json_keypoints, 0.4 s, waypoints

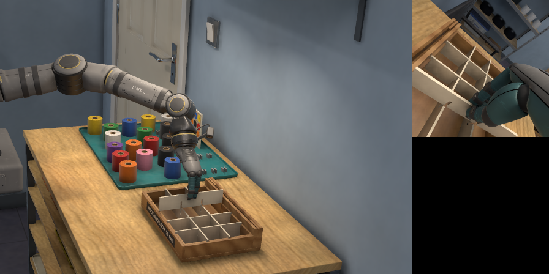R 540 -349 82, 2 -2 -100, -17 -99 1, 0, tips 12 31 105, 18 41 105, 3 45 105. Base. Camera -74 -1741 803, 39 85 -35, 92 -39 7
{"arm": {"points": [537.4, -347.0, 201.6, 541.4, -339.0, 81.5, 538.0, -358.8, 81.8], "thumb": [12.1, 30.5, 104.9], "index": [17.7, 41.5, 105.2], "middle": [3.4, 45.0, 105.2]}, "base": [0.0, 0.0, 0.000]}

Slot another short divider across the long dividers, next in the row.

{"arm": {"points": [538.7, -347.2, 191.8, 542.6, -339.4, 71.7, 539.1, -359.1, 71.9], "thumb": [12.9, 36.2, 103.4], "index": [18.0, 40.6, 104.7], "middle": [3.4, 43.9, 104.7]}}
